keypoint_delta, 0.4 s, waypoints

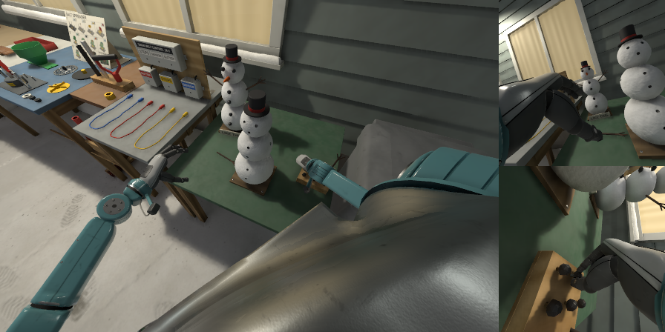R 278 649 468, 48 81 33, -55 -1 83, 6, tips 15 31 125, 15 61 126, 6 44 74. L -225 463 340, 54 65 54, 3 62 -78, 85, tips 15 3 125, 21 -97 125, 4 -96 125. Base. Head -33 54. Camera 701, 0 81 59, 100 0 0

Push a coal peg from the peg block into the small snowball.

R500499500497500505503500495t502520493i503481492m500500496 L500499500501503496499499504t499500500i500499500m500500500 B500500500 E501500
